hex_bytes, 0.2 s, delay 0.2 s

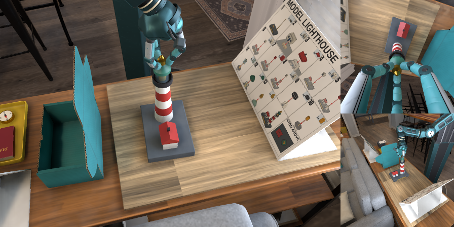R -25 514 555, 0 100 0, -100 0 5, 19, tips 0 -17 153, 15 9 152, -16 9 153. Base. Camera 792, 0 80 60, 100 1 0

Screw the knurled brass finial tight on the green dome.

7FA7FE7FE7E9804D27FBF8008697E07B77CD7C88747C07D2800800800
